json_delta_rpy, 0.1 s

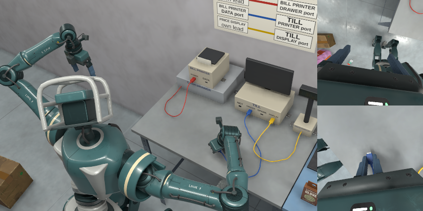R 419 -289 40, 20 39 -90, 90 -44 0, 16. L 281 308 344, 0 0 -100, 0 -100 0, 110. Base. Camera -314 -771 1197, 49 53 -70, 61 -77 -16

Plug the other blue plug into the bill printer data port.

{"right": {"position": {"x": 8.8, "y": 10.6, "z": 12.3}, "rotation": {"roll": 0.0, "pitch": 0.0, "yaw": -2.6}, "grip": 0.00}}
